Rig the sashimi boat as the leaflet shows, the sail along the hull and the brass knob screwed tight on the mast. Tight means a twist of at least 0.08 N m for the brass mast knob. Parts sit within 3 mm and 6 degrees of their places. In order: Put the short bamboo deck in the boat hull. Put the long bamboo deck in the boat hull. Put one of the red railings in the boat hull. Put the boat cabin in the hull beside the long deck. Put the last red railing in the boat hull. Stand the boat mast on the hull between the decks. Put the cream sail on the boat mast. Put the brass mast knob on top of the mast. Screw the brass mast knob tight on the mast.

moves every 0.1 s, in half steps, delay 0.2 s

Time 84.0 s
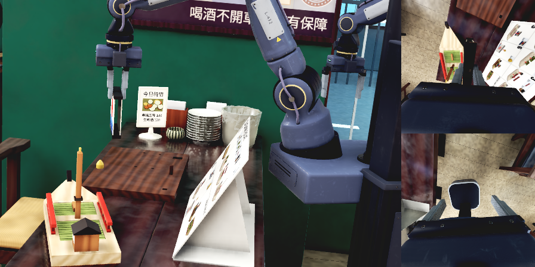C515 R621599754500600500597500525110e676500716 L453591648500600501598500518022e527506662

L460466401499492502500
L460472401499492502500
L463482407500492500500
L471502426500494500500
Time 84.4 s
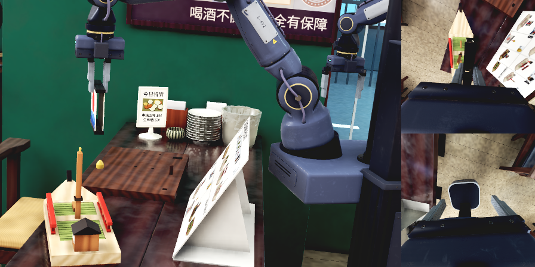C515 R621599754500600500597500525110e676500716 L443583625500600500597499525022e514516658

L480520452
L492528478499498502500
L499526494
L503520500
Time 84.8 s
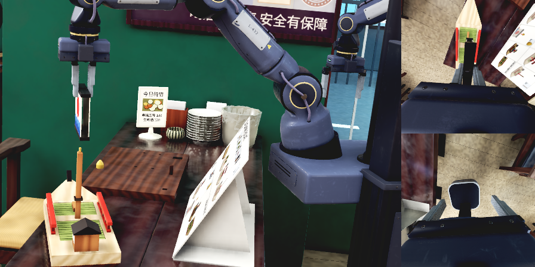C515 R621599754500600500597500525110e676500716 L438586614501600500596499528022e507524652

L503512500
hold
hold
hold
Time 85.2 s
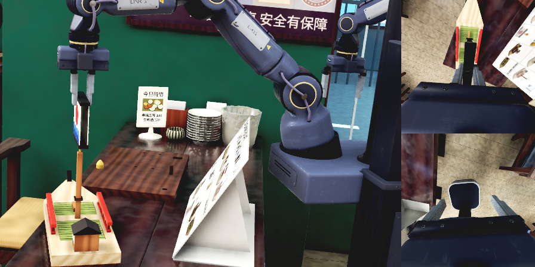C515 R621599754500600500597500525110e676500716 L439590614501600500596499528022e506525653

hold
L501506498
L501514498499502502500
L501520498
L503520500
